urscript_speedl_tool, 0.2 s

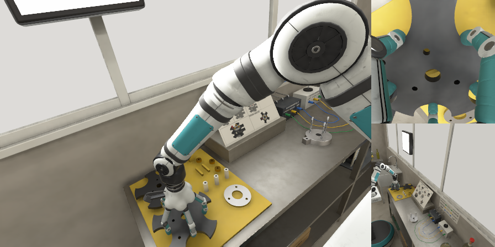R -101 580 400, 1 100 0, 73 -1 68, 124, tips 0 -71 148, 67 -22 147, 41 56 147, -40 55 147, -66 -23 147. Base. Camera 1489, -8 48 87, 99 16 0

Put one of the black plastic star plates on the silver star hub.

speedl(in_tool([-0.016, 0.085, -0.016, 0.03, 0.11, 0.13]), a=5)
rq_move(80)
set_thumb([0.000, 0.000, 0.000])
set_index([0.000, -0.005, 0.000])
set_middle([0.005, -0.001, -0.004])
set_ring([0.000, 0.000, 0.000])
set_little([0.000, 0.000, 0.000])
set_base([0.000, 0.000, 0.00])
